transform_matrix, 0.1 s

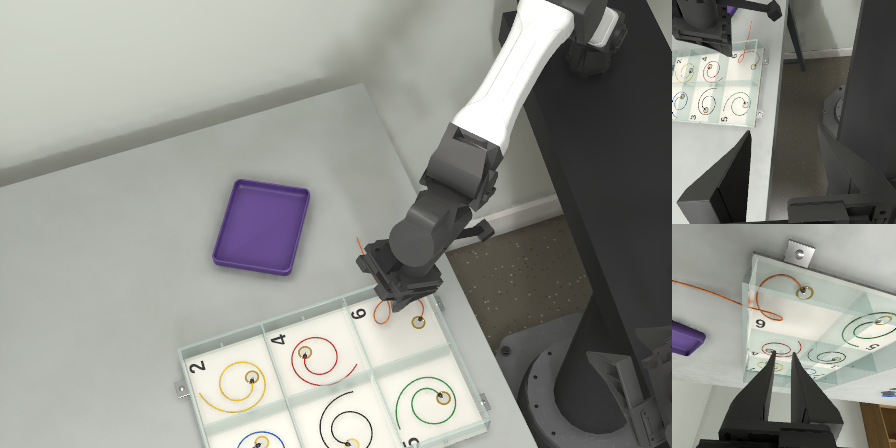R 459 68 76, 55 17 -82, -32 95 -1, 18. L 231 239 199, 35 -49 -80, -93 -31 -22, 75. Camera 618 646 1237, -7 -52 -85, -98 19 -3
right matrix: -0.773 -0.320 0.547 0.459 -0.269 0.947 0.174 0.068 -0.574 -0.013 -0.819 0.076; gripper: 0.018
left matrix: 0.138 -0.926 0.351 0.231 -0.815 -0.308 -0.491 0.239 0.562 -0.218 -0.798 0.199; gripper: 0.075

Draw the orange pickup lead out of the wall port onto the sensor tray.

right matrix: -0.772 -0.330 0.543 0.461 -0.273 0.944 0.186 0.071 -0.574 -0.005 -0.819 0.065
left matrix: 0.139 -0.926 0.351 0.231 -0.815 -0.308 -0.491 0.239 0.562 -0.218 -0.798 0.199
